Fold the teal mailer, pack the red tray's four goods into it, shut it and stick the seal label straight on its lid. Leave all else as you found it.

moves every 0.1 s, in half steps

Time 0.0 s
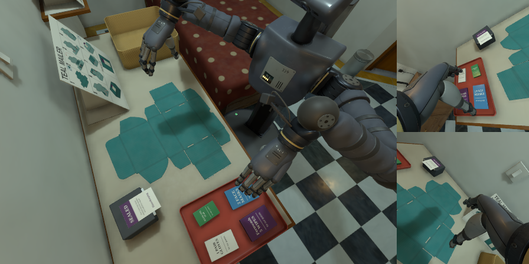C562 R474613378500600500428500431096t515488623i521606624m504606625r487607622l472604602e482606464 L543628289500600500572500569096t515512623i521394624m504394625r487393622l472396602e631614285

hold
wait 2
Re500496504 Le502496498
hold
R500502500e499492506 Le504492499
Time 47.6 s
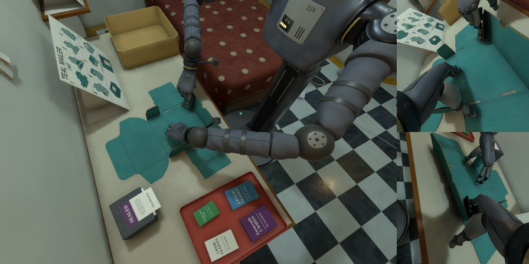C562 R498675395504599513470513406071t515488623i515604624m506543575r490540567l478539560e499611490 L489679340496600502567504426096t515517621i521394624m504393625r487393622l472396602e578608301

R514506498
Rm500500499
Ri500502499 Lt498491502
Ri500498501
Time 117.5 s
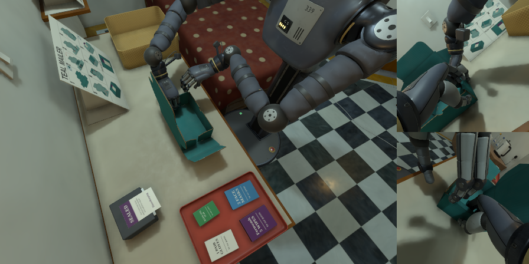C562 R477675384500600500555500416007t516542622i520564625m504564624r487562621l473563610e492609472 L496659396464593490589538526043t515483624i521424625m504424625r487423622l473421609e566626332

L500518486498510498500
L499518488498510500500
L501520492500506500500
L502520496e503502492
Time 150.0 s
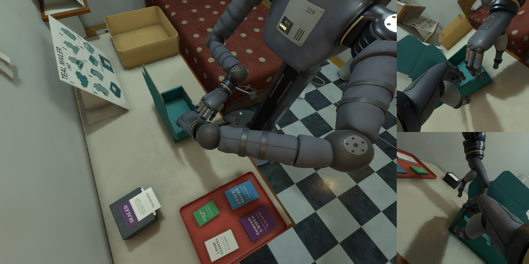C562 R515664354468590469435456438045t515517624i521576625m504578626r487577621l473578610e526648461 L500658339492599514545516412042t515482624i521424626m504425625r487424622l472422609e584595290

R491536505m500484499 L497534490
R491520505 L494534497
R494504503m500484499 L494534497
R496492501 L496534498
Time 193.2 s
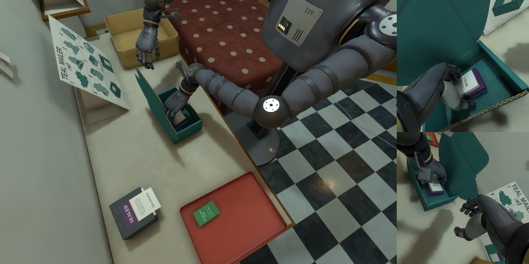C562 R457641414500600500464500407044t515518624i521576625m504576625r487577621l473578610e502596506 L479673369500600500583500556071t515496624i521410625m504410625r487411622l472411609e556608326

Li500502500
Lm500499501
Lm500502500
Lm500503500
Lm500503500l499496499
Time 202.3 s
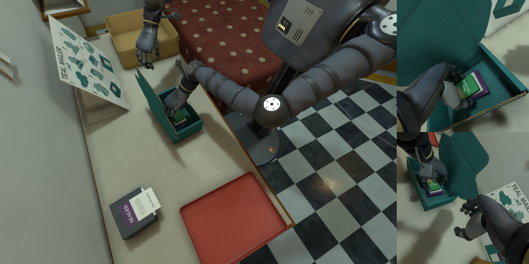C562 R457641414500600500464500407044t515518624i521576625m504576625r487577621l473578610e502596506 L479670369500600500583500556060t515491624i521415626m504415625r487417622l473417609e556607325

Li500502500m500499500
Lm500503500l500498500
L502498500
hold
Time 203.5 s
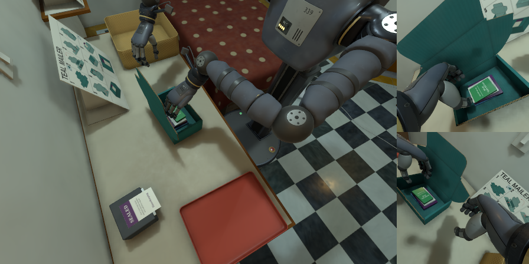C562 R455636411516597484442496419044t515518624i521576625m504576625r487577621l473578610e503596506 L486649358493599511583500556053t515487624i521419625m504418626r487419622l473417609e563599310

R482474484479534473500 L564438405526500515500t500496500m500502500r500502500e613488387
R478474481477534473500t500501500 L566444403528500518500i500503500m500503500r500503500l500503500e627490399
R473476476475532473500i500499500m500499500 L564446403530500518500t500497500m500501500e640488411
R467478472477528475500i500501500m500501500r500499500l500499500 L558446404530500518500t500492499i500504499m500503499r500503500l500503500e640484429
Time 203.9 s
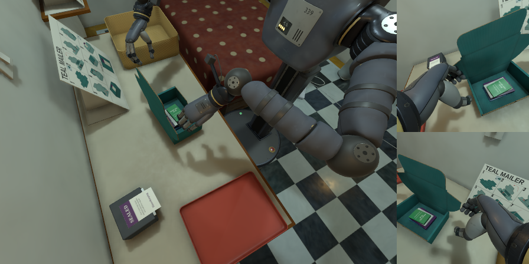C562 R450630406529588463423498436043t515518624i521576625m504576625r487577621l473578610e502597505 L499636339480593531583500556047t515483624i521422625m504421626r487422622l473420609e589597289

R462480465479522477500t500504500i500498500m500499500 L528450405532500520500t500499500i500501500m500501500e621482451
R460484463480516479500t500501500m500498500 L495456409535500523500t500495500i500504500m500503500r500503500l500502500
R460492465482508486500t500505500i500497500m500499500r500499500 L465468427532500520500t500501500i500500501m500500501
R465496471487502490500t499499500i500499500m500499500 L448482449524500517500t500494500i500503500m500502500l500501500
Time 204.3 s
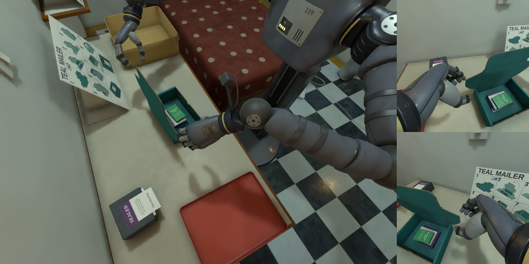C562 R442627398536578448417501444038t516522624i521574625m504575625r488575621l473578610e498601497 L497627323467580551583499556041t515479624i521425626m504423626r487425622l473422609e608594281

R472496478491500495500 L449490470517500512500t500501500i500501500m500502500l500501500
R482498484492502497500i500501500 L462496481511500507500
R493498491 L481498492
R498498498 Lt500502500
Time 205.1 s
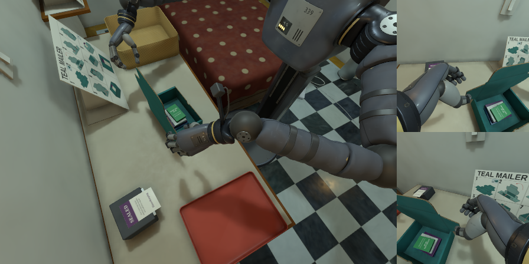C562 R439627394537574445417500444037t515521624i521573625m504573625r488574621l473576610e496603492 L490626319463574556583500556037t515479624i521427625m504427626r487427622l473424609e605596282

R517532476t500502500i500498500m500498500l500498500 L485532524t500498500i500503500m500503500r500503500
R522540468t500504500i500496500m500496500r500495500l500496500 L480542530t500496500i500504500m500505500r500505500l500505500
R522542468l500496500 L480544530t500498500i500502500m500501500r500506500l500507500
R520538472t500503500i500496500m500496500r500495500l500496500 L482538528t501491498i500505499m500502499e476518513
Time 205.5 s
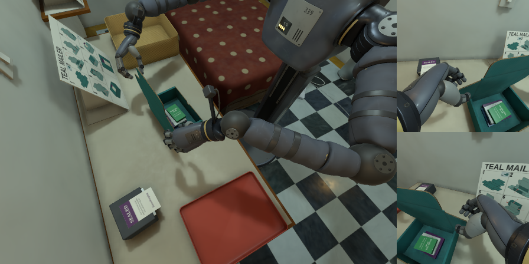C562 R443635388538574445417501444029t515525624i521569625m504569625r488568621l473571610e497607490 L485635326463574556583499555030t515475624i521431625m504430625r488433622l472431609e601601285

R517530476t500503500i500496500m500496500r500497500l500496500 L485530522t500496500i500504500m500504500
R510516487i500499500m500500501 L493514511t500497500i500502500m500502500
Rt501510498i500496499m500498500 L500506504t500491498i500505499m500504499
Rt500502500i500499500m500499500 Lt500499500i500501500m500501500
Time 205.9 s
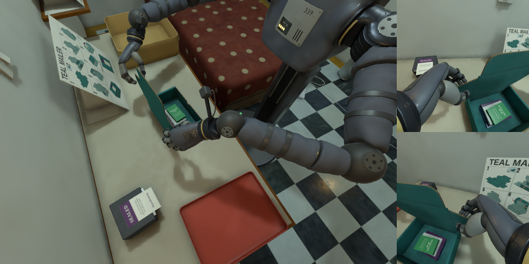C562 R445638386538574445417500444020t516531623i521565625m504567625r488566621l473568610e497609489 L484638328463574556583500556017t516467623i521436625m504434625r488434622l473432609e598603287

Rt500507498i500495499m500497499r500495500l500495500 Lt500495499i500504499m500503499r500506500l500505500
Rt499500501i500497501m500495500l500494500 Lt499501502i500502501m500504501r500505500
R500500500t499501501r500495500l500494500 Lr500505500l500505500
Ri500497501m500496501r500495500l500494500 Lt500499501i500503501m500504501r500505500l500505500
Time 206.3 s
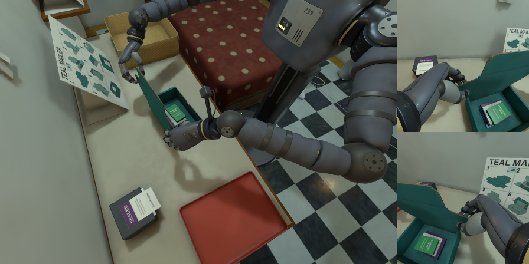C562 R445638386538574445417500444015t515532624i521562626m504562625r488561621l472562610e497609489 L484638328463574556583500556014t515467624i521439626m504438626r488439622l472438609e598603287

Rt500503500i500495500m500495500r500495500l500494500 Lt500496500i500505500m500505500r500505500l500505500
Rt500504500i500494500m500495500r500495500l500494500 Lt500495500i500506500m500506500r500505500l500505500
Rt500504500i500494500m500494500r500495500l500494500 Lt500495500i500506500m500506500r500505500l500505500
Rt500504500i500494500m500495500r500495500 Lt500495500i500506500m500506500r500505500l500505500
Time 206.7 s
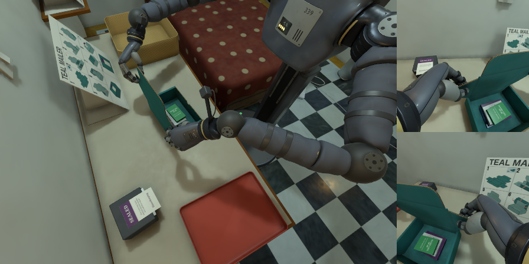C562 R445638386538574445417500444004t515536624i521555626m504556626r487555622l472554610e497609489 L484638328463574556583500556002t515462625i521445626m504445626r487446622l472444609e598603287

Rt500504500i500494499m500495500r500496500 Lt500495500i500505500m500505500r500504500
Rt500504500i500496499m500495500r500497500 Lt500496499i500503499m500502499r500501499l500505500
Rt501505498i500496498m500499499r500499499l500496500 Lt501487495i499506497m500502498r500502499
Rt502513495i499493497m500498498r500498499 Lt502480491i499510495m500504497r501503499
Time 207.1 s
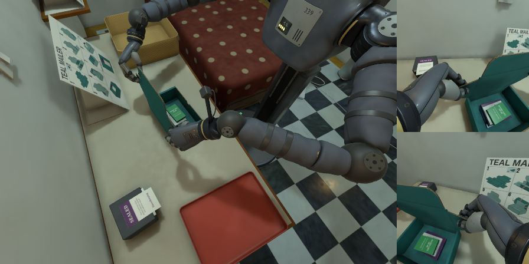C562 R445638386538574445417500444000t515537625i521552625m504553625r487552622l472551610e497609489 L484638328463574556583500556000t515462625i521449626m504447625r487448622l472450609e598603287

Rt502521491i499489496m500496497r501497499 Lt503477490i499509495
Rr501498499 Lt503476490i499511495m501506497l501501500
Rt502520492i499488496m501495498r501497499 Lm501506498r500503499
Ri499487495 Lt502478491i499513495
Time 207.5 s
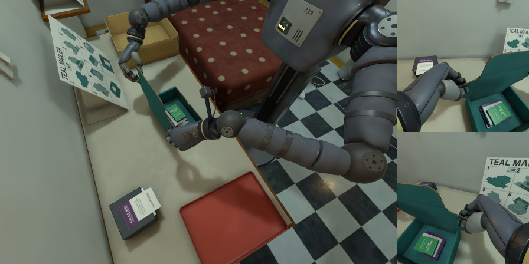C562 R445638386538574445417500444000t515539624i521552626m504552625r488552622l472549610e497609489 L484638328463574556583500556000t515460624i520447626m504448625r488448622l473451609e598603287

hold
hold
hold
R508500503502518498500 L505500507500482498500
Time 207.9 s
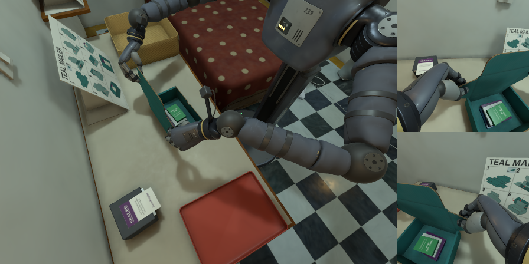C562 R445638386537574444416501445000t516539624i523551626m505552625r488552622l472549610e497609489 L484638328462575555582500557000t515460624i520448626m504448626r487448622l473451609e598603287

R515500506502536498500 L511500511502464498500
R521500509500544498500 L514500516502456498500
R521500507500544498500 L514502516502454498500
R520502502500544498500 L510502517502454498500
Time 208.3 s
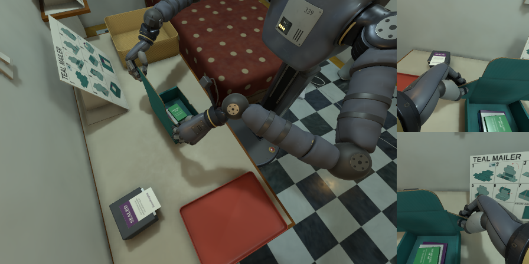C562 R448638387519575436403502474000t515539624i522551626m505552625r488553622l472549610e500608495 L486638330448575541560498580000t515461624i520448626m504448626r487447622l473451609e597610290

R520502500500546496500 L508502519504454499500r501505498e466530530
R521502497500546496500i497489495r500495497e507524491 L507502521504452499500e460526533
R521502495500546496500 L505502521504452500500
R521502493498546498500 L503502523502454500500
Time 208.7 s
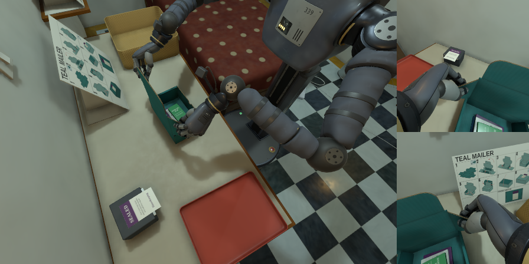C562 R451638387498575434400504507000t514539624i520551626m505552625r487553621l472549610e502612495 L488638333437574523530496595000t515461624i520448626m504448626r487448622l473451609e590616297

R521502493498548498500 L503502523504454499500
R521504491499548496500 L501502524504454499500
R522504489499546496500 L499502524504454500500e440516559
R524504485499544496500t504520492r501497499 L497504528504454500500e440512563
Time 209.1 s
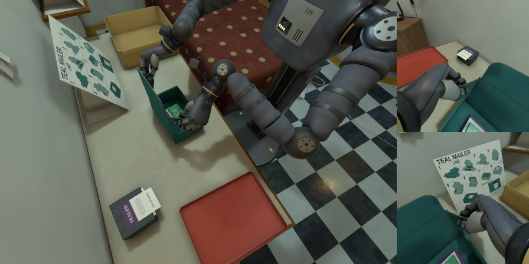C562 R455638387477574437409506540000t514539624i519552626m505552625r487552621l472549610e503621485 L488638336433574503497494600000t515461624i520448626m504448626r488449622l473451609e579620307

R528504483499542496500 L496506532504458500500e445512566
R536512488499526496500 L503512537504474500500
R541520497500510498500 L515520540
R544528505t502519492i500485494e513512510 L524528537t502478491i500515494r500501500
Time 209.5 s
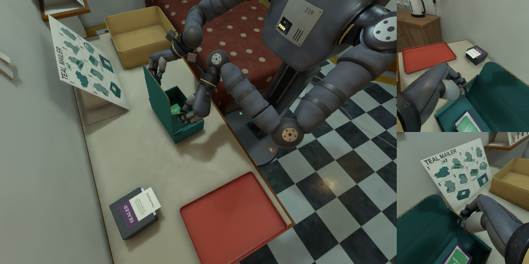C562 R461639386467574441417507555000t516540624i519554626m505552625r488550620l472549610e504627477 L491639343432573492481493598000t516460624i520445627m504448626r488451621l473451609e572623317

R541536511i501486494 L526536531
R534542514 L527540528502502498500
R531548514 L523546525t499479491m500505497r500501499
R527552511 L519550523e515520506
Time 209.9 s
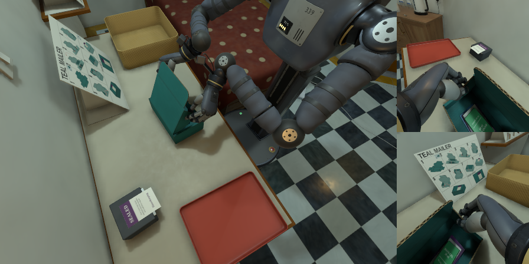C562 R468646391466573441417507555000t518540624i523555626m505552625r488549620l472549610e508629482 L498646347432573492480492598000t518460624i524444627m504448626r488452621l473451609e576628319

R521554509t499518493 L516552518e515518506
R517550506 L512548516e515516506
R516542504 L510540513
R512528501 L505526509
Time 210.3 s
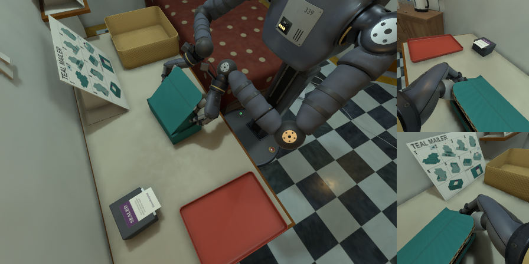C562 R471654393467574441417507555000t517540624i523555626m505552625r488549620l472549610e512631486 L501655349432573492480492598000t517460624i525444627m504448625r488452620l473451609e579632320

hold
R502508496
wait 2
Li495518492m500505498
hold
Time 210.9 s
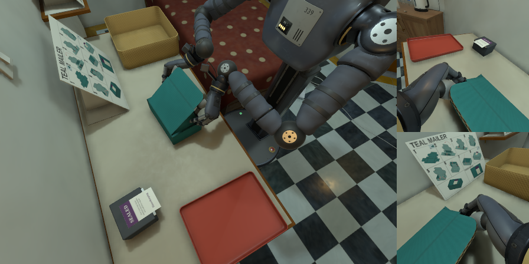C562 R471655393467574441417507555000t517540624i523555626m505552625r488549620l472549610e512631486 L501655349432573492480492598000t516460624i522444627m504448626r488452620l473451609e579632320

hold
Rt499519492i496483493m500497498 Lt501480492i498520492
hold
hold
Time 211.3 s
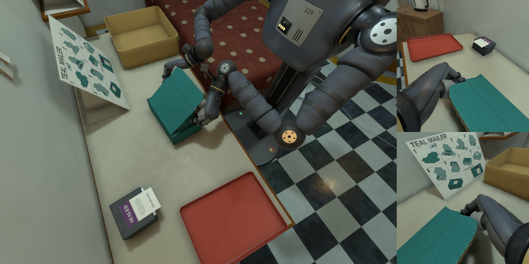C562 R471655393467574441417507555000t516540624i520555626m505553625r488549620l472549610e512631486 L500655350433573492481492598000t516460624i521444627m504448626r488452620l473451609e579632320

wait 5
Rt499517493i500482493m500496498
hold
hold
Rt499509497i502490497m500498499 Lt500490496i500510496m500502499
Rt501500500i501500500m501500500 Lt500499500i500501500m500501500
Rt500499500i500502500m500502500r500502500l500502500 Lt500501500i500499500m500498500r500498500l500498500
Rt500497500i499503500m500503500r500503500l500503500 Lt500503500i499498500m500497500r500497500l500497500
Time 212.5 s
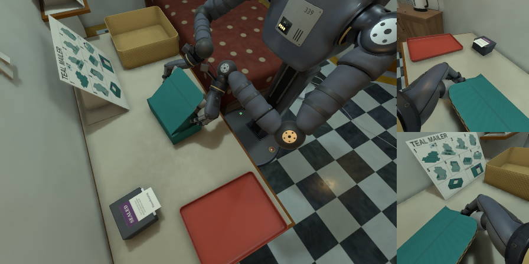C562 R472655393467574441417507555002t517539624i519557627m505554625r488550620l472549610e512631486 L501655350433574493481492598002t516461625i521443627m504447626r488452620l473451609e579632320

Rt499496500i499503500m500504500r500505500l500504500 Lt500504499i499494500m500496499r500495500l500496500
Rt499492500i500511500m500509500r500509500l500512500 Lt500508500i499492499m500491500r500489501l500488500
Ri501511499m500510500r500510501l499516500 Lt499507500i500488499m500489499r500488501l500488500
Rt499495500i503507498m499507500r500509501l500512500 Lt499505500i501496498m501491500r500490501l500492500
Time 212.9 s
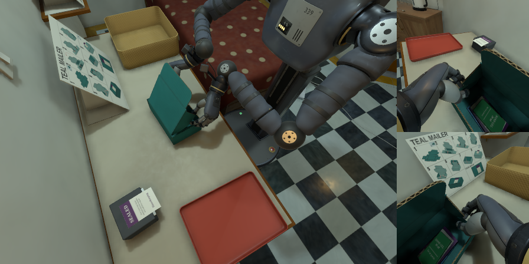C562 R472656393468574441416508554018t515532624i518566627m505563625r488559620l472561610e512631486 L500656350433574493481492598017t516468624i520434627m503438625r488441621l473440609e579632320

Ri503499498m500502500 Li501501499m500497500r500494501l500493500
Ri502496499r500503501
R511498507i500496500m500499500 L513498510t500501500i500503500m500502500
R530498520 L533498524i500503500e539556545
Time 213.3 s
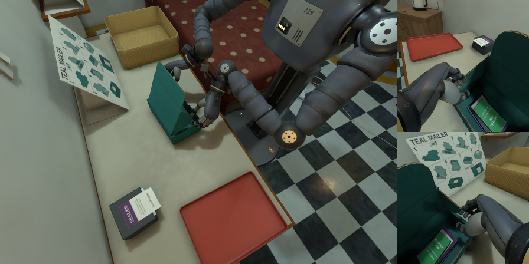C562 R472656393468574441416508554021t515530624i521565625m504565625r488565622l472566610e512631487 L501655351433574493481492598020t515470624i521435626m504435625r488435622l473433609e580632320

R550488536e512490536 L559492526i500501500e584598583
R562474550e512482546 L586484509e612598588
R553458543504496502500t500499500i500501500m500501500r500501500l500501500e503478537 L586476476496506498500t500502500i500498500m500498500r500498500l500498500e604558537
R528448520511488507500 L567476444491518493500i500498500e589522481
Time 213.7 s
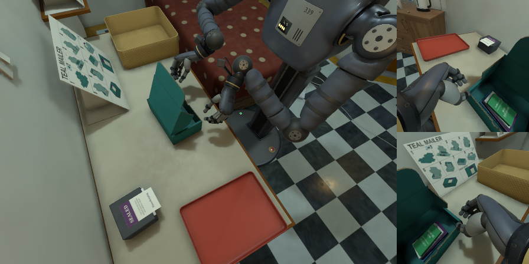C562 R484650402468574441416507554020t515529624i521564625m504564625r488565622l472567610e514628495 L516652352434575495484492598021t515471624i521436626m504435625r488435622l473433609e599649334

R507446489522478515500t500497500i500503500m500503500r500503500l500503500 L537482428488534486500t500505500i500494500m500494500r500495500l500495500e576504459
R500450464534468520500 L508490435482548480500e555492448
R504454454541462525500t500496500i500504500m500504500r500504500l500504500 L488496450479556475500t500507500i500493500m500493500r500493500l500493500e528474433
R508456453541460527500 L477496459479558475500e512458421
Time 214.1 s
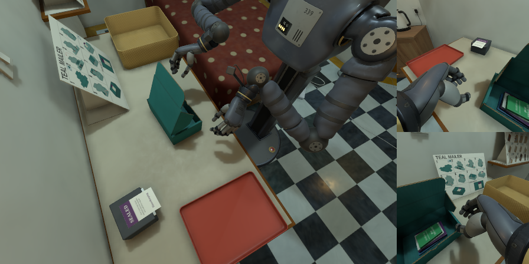C562 R485641398469581450408488537025t515527624i521567625m504567625r488568622l473569610e507625488 L521650341443582504510502599030t515475624i521430626m504430625r488430622l473428609e611648322

R510456453541460527500t500496500i500503500m500503500r500503500l500504500 L472498462481558475500t500507500i500494500m500494500r500493500l500493500e504452422
R512454453541460527500m500502500 L472500464481558475500t500505500i500495500e501448426
R514452453541460527500t500496500i500503500m500503500r500503500l500503500 L472502464479558475500t500507500i500494500m500494500r500494500l500494500
R514452451539460527500 L472500464479560475500i500495500m500495500r500495500
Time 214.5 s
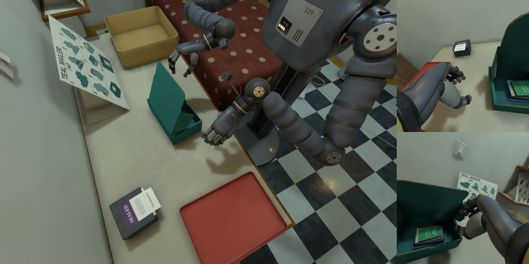C562 R487630388463587468409460497034t515522624i521571625m504571625r488572622l473574610e499620476 L515650332466593511557511581046t515484624i521422626m504422625r488422622l473419610e611637307

R516448450535460529500t500497500i500503500m500503500r500503500l500503500 L472500466481560475500t500507500i500494500m500494500r500494500l500494500
R517440446529460530500 L470500468481558475500t500506500i500495500m500495500r500495500l500496500
R515438447517464526500e470458464 L471502470481556475500t500506500i500494500m500494500r500494500l500494499
R509446457503470521500 L475502473483550478500t500505500m500495500r500495500
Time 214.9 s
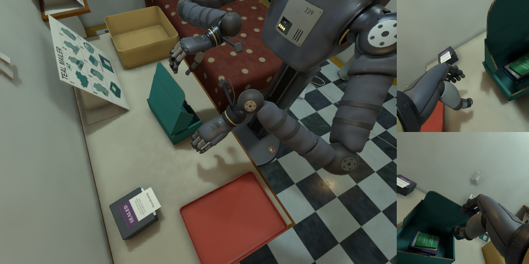C562 R490618377452584474425446463039t514520624i521574625m504574625r488574622l473577610e492612466 L510651325488599507587507548061t515491624i521415626m504415625r488415622l473413609e607626297

R513456479496478514500 L481502477486542482500t500504500i500495500m500495500r500495500l500498500
R523464507495486509500 L486500484490532487500i500497500
R524474519495492505500 L491500491493522493500l500499500
R513486512498496504500
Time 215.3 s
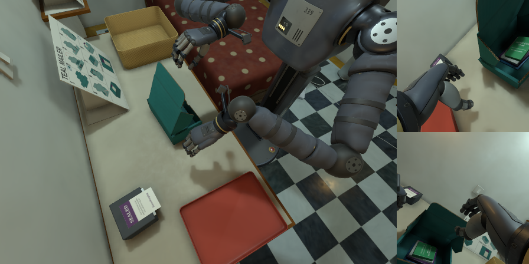C562 R494610375449579466434439456039t514520624i521574625m504574625r488574622l473577610e491609467 L507651321500600500597500525069t515495624i521411626m504411625r488410622l472410609e603620294

hold
Ll500499500
hold
R493504491500500498500 L488502497502510502500t500503500i500498500m500498500r500498500l500498499
